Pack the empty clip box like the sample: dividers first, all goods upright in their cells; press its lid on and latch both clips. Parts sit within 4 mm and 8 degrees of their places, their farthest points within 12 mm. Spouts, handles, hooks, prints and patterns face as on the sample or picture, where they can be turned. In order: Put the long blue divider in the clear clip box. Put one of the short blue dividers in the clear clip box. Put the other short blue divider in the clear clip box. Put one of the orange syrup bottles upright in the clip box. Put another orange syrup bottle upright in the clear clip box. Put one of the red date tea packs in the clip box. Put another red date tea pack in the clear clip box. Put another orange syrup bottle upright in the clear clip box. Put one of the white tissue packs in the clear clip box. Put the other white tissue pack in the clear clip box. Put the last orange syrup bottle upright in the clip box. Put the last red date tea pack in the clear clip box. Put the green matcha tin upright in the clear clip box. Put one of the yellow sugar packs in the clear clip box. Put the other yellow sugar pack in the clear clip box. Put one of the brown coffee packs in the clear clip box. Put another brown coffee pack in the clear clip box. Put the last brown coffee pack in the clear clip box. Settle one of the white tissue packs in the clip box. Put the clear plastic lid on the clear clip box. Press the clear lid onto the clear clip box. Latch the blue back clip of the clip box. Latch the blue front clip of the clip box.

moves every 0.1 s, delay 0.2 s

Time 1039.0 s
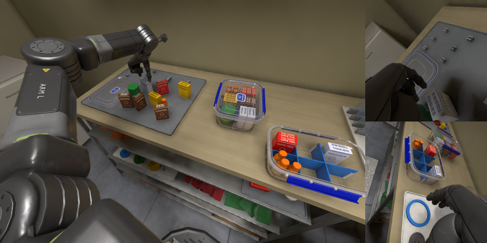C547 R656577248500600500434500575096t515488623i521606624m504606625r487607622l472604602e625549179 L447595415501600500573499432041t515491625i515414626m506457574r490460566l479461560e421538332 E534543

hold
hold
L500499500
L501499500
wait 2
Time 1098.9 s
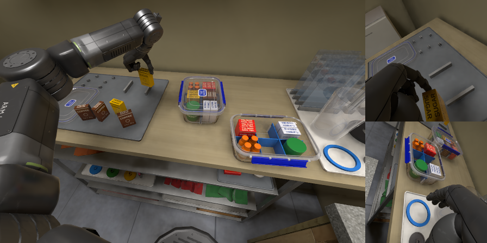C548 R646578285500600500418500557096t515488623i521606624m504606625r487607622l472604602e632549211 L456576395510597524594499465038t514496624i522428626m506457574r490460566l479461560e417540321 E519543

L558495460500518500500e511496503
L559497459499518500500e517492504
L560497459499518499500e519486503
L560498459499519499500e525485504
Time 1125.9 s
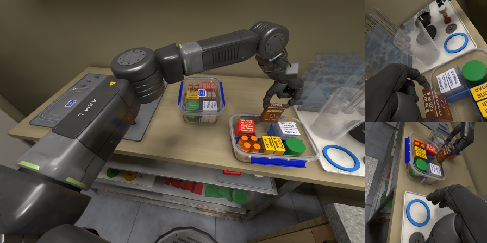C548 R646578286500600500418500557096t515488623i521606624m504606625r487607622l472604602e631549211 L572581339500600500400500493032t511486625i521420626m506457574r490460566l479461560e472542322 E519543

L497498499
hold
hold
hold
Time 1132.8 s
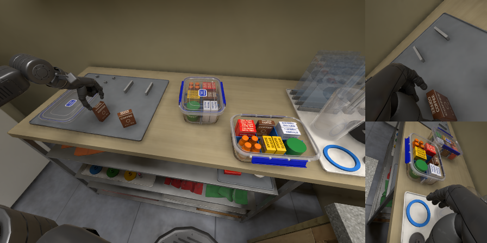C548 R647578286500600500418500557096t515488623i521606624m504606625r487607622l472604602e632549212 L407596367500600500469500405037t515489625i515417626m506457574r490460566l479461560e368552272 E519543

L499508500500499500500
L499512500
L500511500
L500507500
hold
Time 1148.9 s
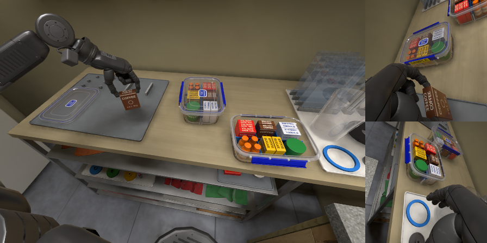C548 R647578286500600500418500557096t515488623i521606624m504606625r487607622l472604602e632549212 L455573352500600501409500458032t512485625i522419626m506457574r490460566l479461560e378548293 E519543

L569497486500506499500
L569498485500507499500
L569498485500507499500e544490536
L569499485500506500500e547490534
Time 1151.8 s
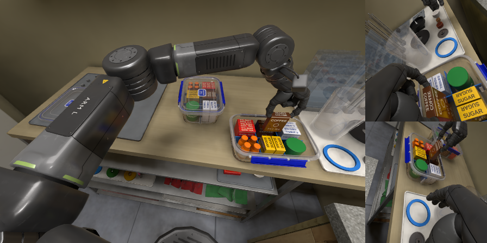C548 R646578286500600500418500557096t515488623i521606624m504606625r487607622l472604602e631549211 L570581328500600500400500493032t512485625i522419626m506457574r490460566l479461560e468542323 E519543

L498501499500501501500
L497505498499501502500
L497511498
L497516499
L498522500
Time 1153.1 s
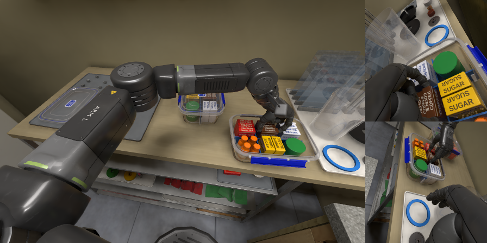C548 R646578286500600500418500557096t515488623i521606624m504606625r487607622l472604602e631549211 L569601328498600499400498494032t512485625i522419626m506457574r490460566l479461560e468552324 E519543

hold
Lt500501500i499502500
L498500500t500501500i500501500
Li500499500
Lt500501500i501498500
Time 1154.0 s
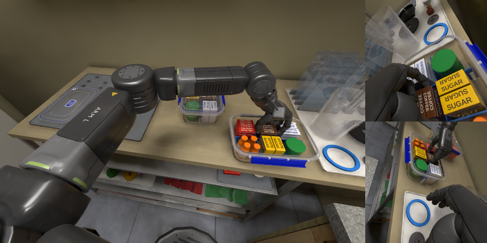C548 R646578286500600500418500557096t515488623i521606624m504606625r487607622l472604602e631549211 L570601328498600499400498494035t512487625i523417626m506457574r490460566l479461560e468552324 E519543

L499477499t503501499i492500499
L499471500t503496499i493504499m500500499r500500499l500500499
L499472500t502501500i495500500m500499500r500499500l501500500
L498479499m500499500
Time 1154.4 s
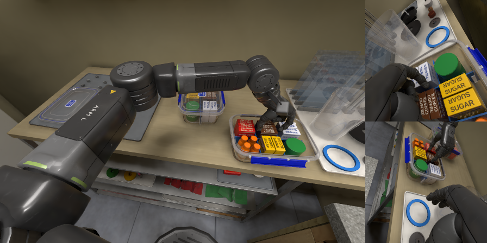C548 R646578286500600500418500557096t515488623i521606624m504606625r487607622l472604602e631549211 L570594328499600499400499494035t514487624i516418625m506457574r490460566l478461559e468549324 E519543

L498488499t500503500m500500501r500500501
hold
hold
hold
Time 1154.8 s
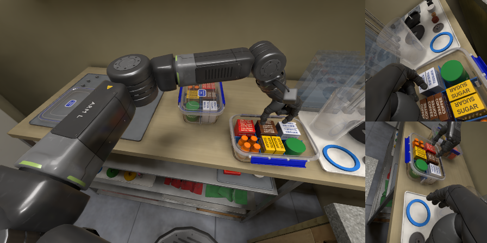C548 R646578286500600500418500557096t515488623i521606624m504606625r487607622l472604602e631549211 L569589328498600499400498494037t515489624i515417626m506456575r490460566l479461560e468546324 E519543

L504499501500501500500t500501500
L509498503500502500500
L519498506500504499500
L527498508501505499500
L536498512501507499500
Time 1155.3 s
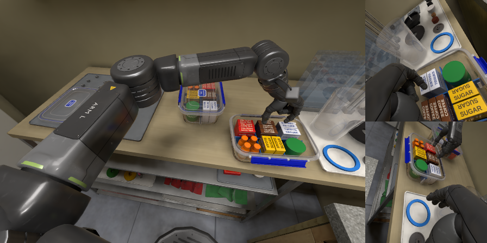C548 R646578286500600500418500557096t515488623i521606624m504606625r487607622l472604602e631549211 L573589330498600499400498496038t515490624i515417626m506456575r490460566l479461560e472547322 E519543

L540500513501507499500
L532508511501506499500
L520517506
L507519503501501499500
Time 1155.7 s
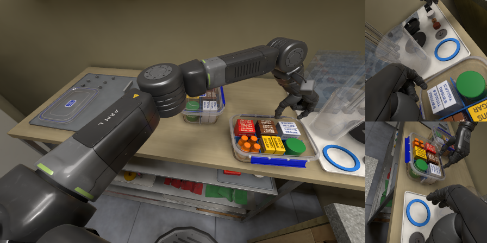C548 R646578286500600500418500557096t515488623i521606624m504606625r487607622l472604602e631549211 L587590334499600500400499505038t515490624i515417626m506456575r490460566l479461560e490549313 E519543

L501515501
L498508500500500499500
hold
hold
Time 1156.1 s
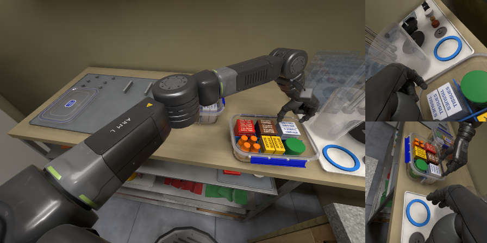C548 R646578286500600500418500557096t515488623i521606624m504606625r487607622l472604602e631549211 L589596335500600500400500506038t515490624i515417626m506456575r490460566l479461560e493553311 E519543

L499499499
hold
L498501499
L498504499
L498508499
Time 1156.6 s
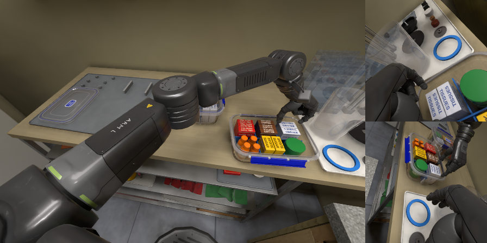C548 R646578286500600500418500557096t515488623i521606624m504606625r487607622l472604602e631549211 L589597335500600500400500506038t515490624i515417626m506456575r490460566l479461560e492553311 E519543

L499509499e502502499
L499508499i499498500
L499504499i499497500
hold
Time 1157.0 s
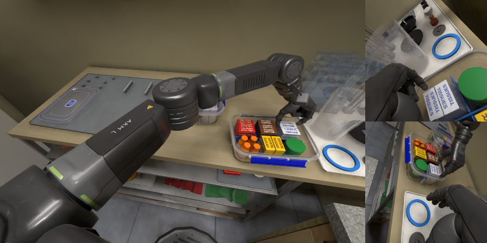C548 R646578286500600500418500557096t515488623i521606624m504606625r487607622l472604602e631549212 L589599335500600500400500506037t515490624i516419626m506456575r490460566l479461560e492554312 E519543

Li499495499
Li499494499
Lt500498500i499500500
Lt500495500i500505500
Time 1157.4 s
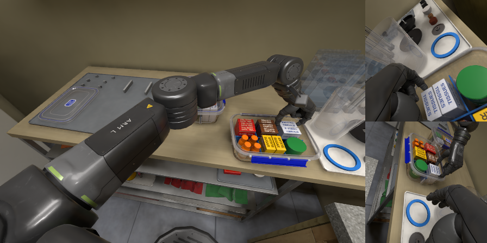C548 R646578286500600500418500557096t515488623i521606624m504606625r487607622l472604602e631549212 L589600335500600500400500506037t515490624i515420625m506456575r490460566l479461560e492554312 E519543

L500501499
Lt500498500i500501500
L498502499t500494500i500504500m500500498r500500498l500500499
Lt501489499i501509499m500500497r500500497l500500497
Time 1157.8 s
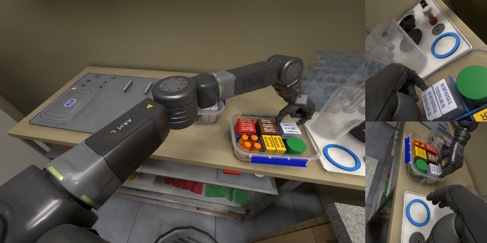C548 R646578286500600500418500557096t515488623i521606624m504606625r487607622l472604602e631549212 L589600335501600500400501506035t515489624i515422625m506456575r490460566l479461560e492554312 E519543

Lt501487499i501511499m500500497
L499501500t501487498i501512498m500500497r500500497l501500497
L499500499t501487499m500500497r500500497l501499497
L498499499m500500497r500500497
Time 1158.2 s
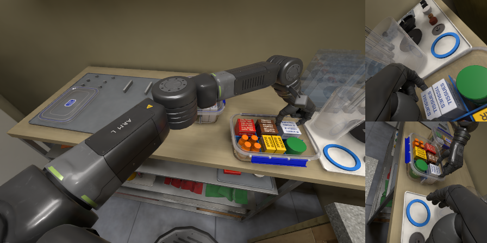C548 R646578286500600500418500557096t515488623i521606624m504606625r487607622l472604602e631549212 L589600335501600500400501506033t515488624i515422625m506456572r490460564l479461557e492554312 E519543

Lm500500497r500500497l500500498
L497499500500501500500m500500497r500500497l500500498
hold
L497500500m500500497r500499498l500499498
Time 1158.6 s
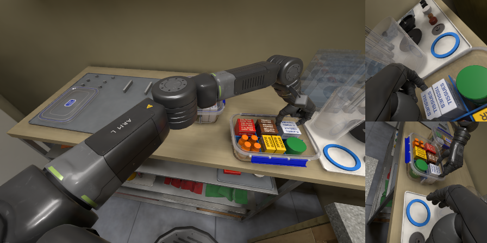C548 R646578286500600500418500557096t515488623i521606624m504606625r487607622l472604602e631549211 L589600335500600500400500506033t515487624i515422625m506456568r491460560l479460554e492554312 E519543

L498501500
hold
Lm500499498r499499499l500499499
L498501499
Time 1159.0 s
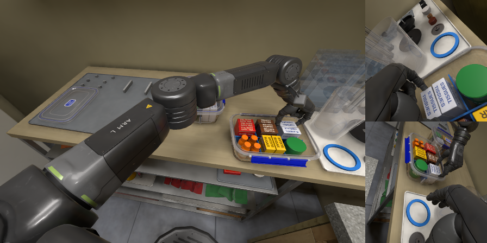C548 R646578286500600500418500557096t515488623i521606624m504606625r487607622l472604602e631549211 L589600335501600500400501507033t515487624i515422625m506456565r491459558l479460552e492554312 E519543

hold
Lr500499499
Lt500493500i501507500
Lt500499500i500501500r500500501
L498502499t500501500i500499500r500501501
Lt500502500i500499500
Lt500502500i500498500
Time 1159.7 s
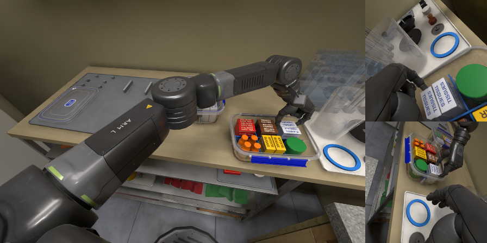C548 R646578286500600500418500557096t515488623i521606624m504606625r487607622l472604602e631549212 L589600335501600500400501507035t515488625i515421625m506455563r490459557l478459551e492554312 E519543

L499499500
L499496500i500497500
L499490499
L499482499i499496500
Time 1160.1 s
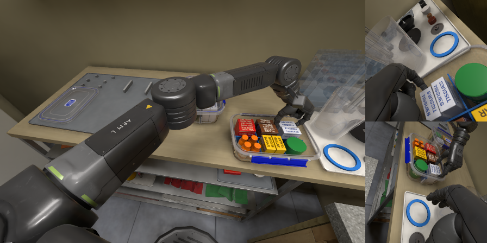C548 R646578286500600500418500557096t515488623i521606624m504606625r487607622l472604602e631549211 L589601335500600500400500507038t515491625i515421625m506455563r490459557l478459551e492555312 E519543

L499474499m500500501l500500501
L498471499t500499500i500499500m500501505r500500502l500501501
L498474499m500500506r500499504l500502505
L498483498i501501500m500500506r500500505l500501504
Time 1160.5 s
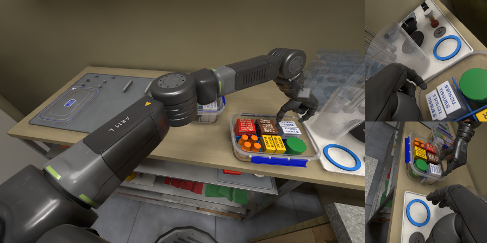C548 R646578286500600500418500557096t515488623i521606624m504606625r487607622l472604602e631549211 L589593335500600500400500507039t515490625i514417625m506456565r490459558l478459552e492550312 E519543

Lt500499500m500500506
Lm500501505l500500502
Lr500500502
Lr500500502l500500502
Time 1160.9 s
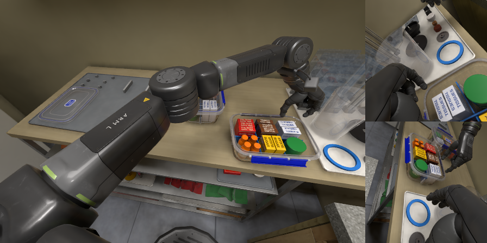C548 R646578286500600500418500557096t515488623i521606624m504606625r487607622l472604602e631549211 L589589335500600500400500507037t515489625i515418625m506456573r490459563l478460556e492548312 E519543

L498498499r500500502
Rt514509502i501506498m500502500 Lr500500502l501500502
Rt545536498i502518491m500514497r499507498l499501499
Rt559566481i504527484m500523494r498516493l497504498 Lr500501501
Rt542586461i505530477m500535485r496531482l493511492 Ll500501501
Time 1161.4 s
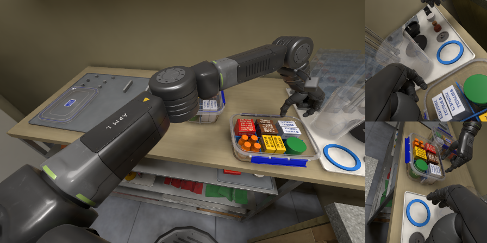C548 R646578286500600500418500557096t533498625i522611622m504610625r487608621l472604602e631549211 L589589335500600500400500507037t515489624i515418625m506457574r490459566l479460559e492548312 E519543

Rt503582453i503520483m500529483r496525485l489519483
Rt481555467m501519487r497520484l492513488
Rt481525485m501510492
Rt489506499i501500500m500498502
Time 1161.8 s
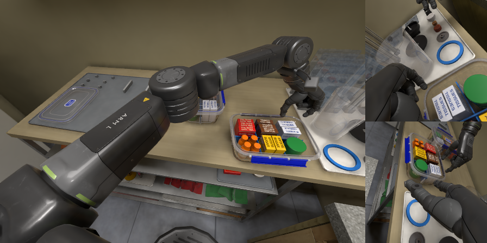C548 R646578286500600500418500557033t569595578i526639603m504647608r483639604l462619591e631549211 L589588335500600500400500507037t515489624i515418625m506457574r490460566l478461560e492548312 E519543

Rt494494509i502490509m500459521r501480514l499495504
Rt490487515i503483513m500406507r504425518l505460515
Rt482481516i503481513m501399461r507397482l513425496
Rt478485511i501481510m501435438r506421445l516427462
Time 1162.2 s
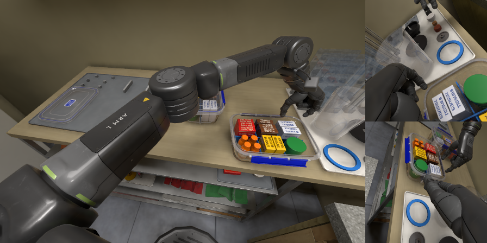C548 R646578286500600500418500557006t554596584i528629612m504605626r484616617l462608599e631549211 L589589335500600500400500507037t515489624i515418625m506457574r490460566l478461560e492548312 E519543

Rt484491505i500489504r504466446l519463452
Rt493496501i500494501r501496474l508494470
Rt498497500i500500499r500500495l499500487
Rt500497500m500500499r500500498
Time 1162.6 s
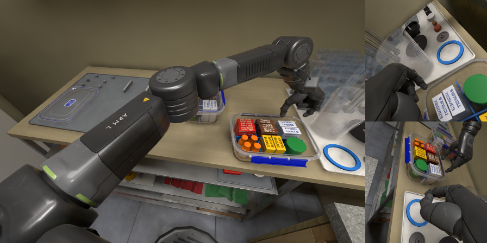C548 R646578286500600500418500557000t533581595i528609622m505540565r490536563l478537560e631549211 L589589335500600500400500507037t515489624i515418625m506457574r490460566l478461560e492548312 E519543

Rm500500499r500501496l500501496 Lt512493501i500491499m500500505r500500501
Lt540473495i502473495m499492528r500501513l500499503
Lt554449479i506456486m497452551r496477546l498494526
Lt541433461i509452476m498407534r493426549l488461544
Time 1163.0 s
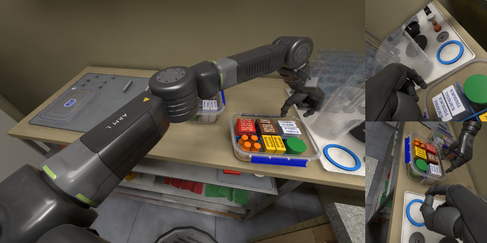C548 R646578286500600500418500557000t533578595i529610621m505540564r490537559l478538554e631549211 L589589335500600500400500507035t530482625i516407624m506457583r490461569l478461560e492548312 E519543

Lt501430453i509470481m499405503r492397515l477429528
Lt485452466i506486488m500439481r496417485l483424499
Lt489478483m500479486l494456487
Lt496496497i501502502m500502501r500491492l501487491
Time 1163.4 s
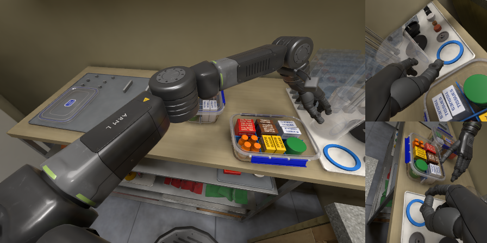C548 R646578286500600500418500557000t533578595i529610622m505540564r490537559l478538554e631549211 L589589335500600500400500507028t563403578i526362602m504357612r482365607l459396599e492548312 E519543

Lt497508510i502510509m500547519r501516512l502502501
Lt490515517i502522516m501595498r504571520l507537514
Lt480520517i502520514m501595458r507602485l515573496
Lt478517511i501519511m501558442r506583449l516573465
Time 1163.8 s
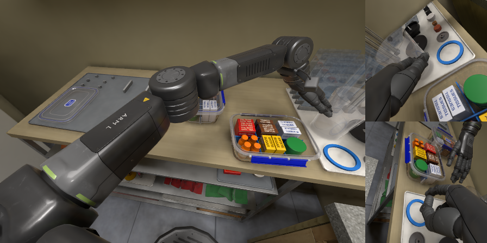C548 R646578286500600500418500557000t533578595i529610622m505540564r490537559l478538554e631549211 L589589335500600500400500507003t555404584i528371610m505403627r484381615l461392597e492548312 E519543

Lt483508503r504536442l506542452
Lt493504501l505509468
Lt499503501m500500493r500499490l504499489
Lm500499495r500500497l501499496
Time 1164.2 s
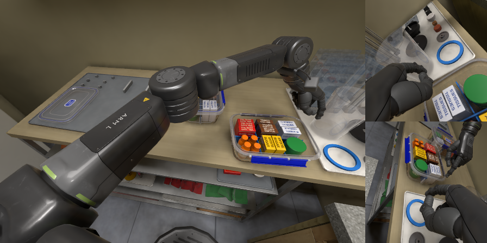C548 R646578286500600500418500557000t533578595i529610622m505540564r490537559l478538554e631549211 L589589335500600500400500507000t533419594i529389621m506461569r490462562l477463558e492548312 E519543

B500504501
L499499499t500501500 B499511502
Lt499500500 B498519503
L495498500500500500500 B498528505
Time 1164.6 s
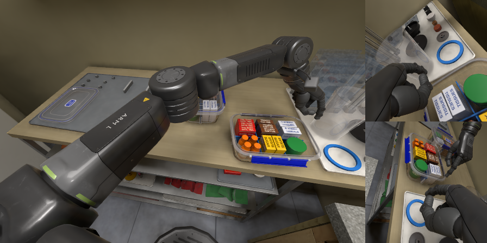C548 R645578286499600500418499557000t533578595i529610622m505540564r490537559l478538554e630549212 L588589335500600500400500507000t534422595i529390621m506460565r490462559l478462555e491548312 E519543

B497537507
B497544508
B496551509
B496557510
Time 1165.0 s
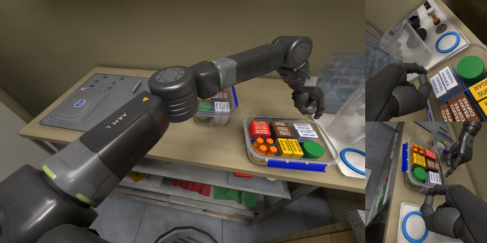C548 R645578286500600500418500557000t533578595i529610622m505540564r490537559l478538554e630549211 L588589335500600500400500507000t533422595i529390621m506460564r490462559l478462555e491548312 E519543

B495562511
B494567512
B494571513
B494573513
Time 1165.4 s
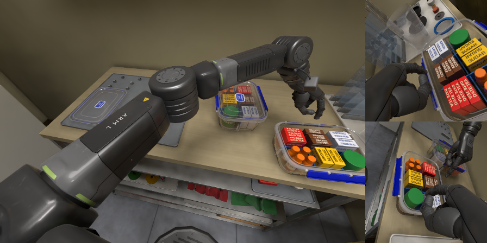C548 R645578286499600500418500557000t533578595i529610622m505540564r490537559l478538554e630549211 L588589335500600500400500507000t533422595i529390621m506460564r490462559l478462555e491548312 E519543

B494575514
B493577514
B494575513
B494574513
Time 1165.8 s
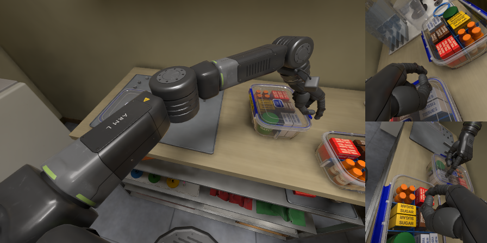C548 R646578286500600500418500557000t533578595i529610622m505540564r490537559l478538554e631549211 L588589335500600500400500507000t533422595i529390621m506460564r490462559l478462555e492548311 E519543

B494570513
B494566512
B495563511
B495557510
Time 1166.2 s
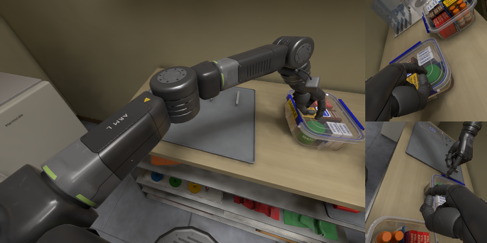C548 R646578285500600500418500557000t533578595i529610622m505540564r490537559l478538554e631549211 L589589334500600500400500507000t533422595i529390621m506460564r490462559l478462555e493548311 E519543

B496551509
B496544508
B497536507
B498528505
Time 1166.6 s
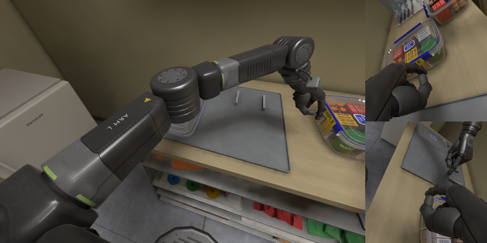C548 R646577285500600500418500557000t533578595i529610622m505540564r490537559l478538554e632549211 L589588334500600500400500507000t533422595i529390621m506460564r490462559l478462555e494548311 E519543

B499520503
B499512502
hold
hold
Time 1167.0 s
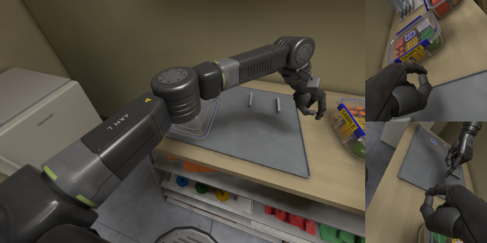C548 R646578285500600500418500557000t533578595i529610622m505540564r490537559l478538554e632549211 L589589334500600500400500507000t533422595i529390621m506460564r490462559l478462555e494548311 E519543

hold
hold
hold
hold
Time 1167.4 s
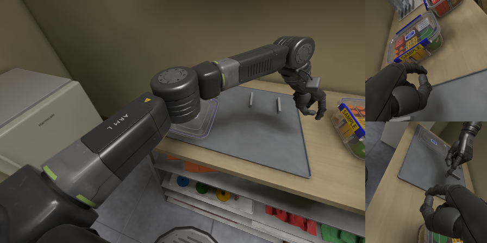C548 R646578286499600500418499557000t533578595i529610622m505540564r490537559l478538554e631549212 L589589335500600500400500507000t533422595i529390621m506460564r490462559l478462555e492548311 E519543

hold
hold
hold
hold
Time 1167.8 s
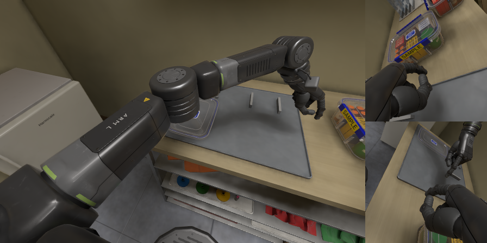C548 R646578286500600500418500557000t533578595i529610622m505540564r490537559l478538554e631549211 L589589335500600500400500507000t533422595i529390621m506460564r490462559l478462555e492548311 E519543

hold
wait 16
R493499501500501500500 L495499501500498500500
R485499502500503500500 L492499503500497500500
R473500505500505500500 L487499507500494500500
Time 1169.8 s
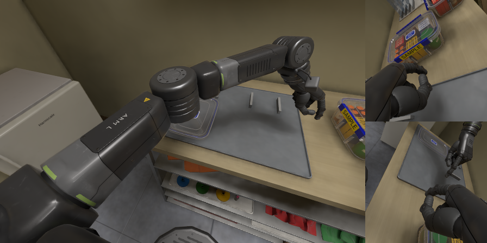C548 R645578286500600500418500557000t533578595i529610622m505540564r490537559l478538554e631549211 L588589335500600500400500507000t533422595i529390621m506460564r490462559l478462555e492548312 E519543

R462501507500508500500 L483498509500491500500
R449503510500511500500 L478498513500488500500
R440504512500513500500 L474498516500485500500
R432504513501514500500 L468499520500482500500
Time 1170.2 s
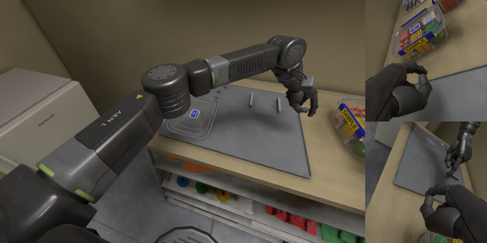C548 R633579289500600500424500565000t533578595i529610622m505540564r490537559l478538554e631550206 L583589338500600500400500496000t533422595i529390621m506460564r490462559l478462555e485548316 E519543

R428504514501515500500 L464499522500479500500e464491515
R426505515500516500500 L461499525500477499500e463489514
R427505515500516500500e500496512 L461499525500476500500e464488510
R427505515500516501500 L460499526500476500500e466490508
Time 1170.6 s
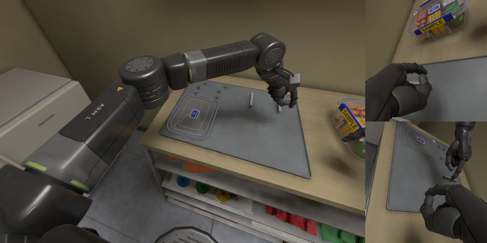C548 R607581294501600500437501578000t533578595i529610622m505540564r490537559l478538554e631551203 L571589347500600500404500471000t533422595i529390621m506460564r490462559l478462555e471545322 E519543

R427504514501516501500 L460499525500476500500
R427505514501516501500 L460498526500476500500
R427505515501516500500 L459499526500476500500
R427505515500516500500 L459499526500476500500
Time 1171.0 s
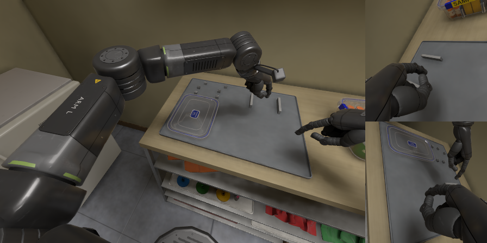C548 R580583300500600500455500589000t533578595i529610622m505540564r490537559l478538554e631549214 L557589357500600500418500442000t533422595i529390621m506460564r490462559l478462555e459542325 E519543

R427505515500516501500e481491570 L459500526500476500500e479493501
R428507515500515501500 L460502526500478500500e480494501
R431508514500514500500 L460505526500480501500e482498501
R435512512500512500500 L462509524500482501500e483503501
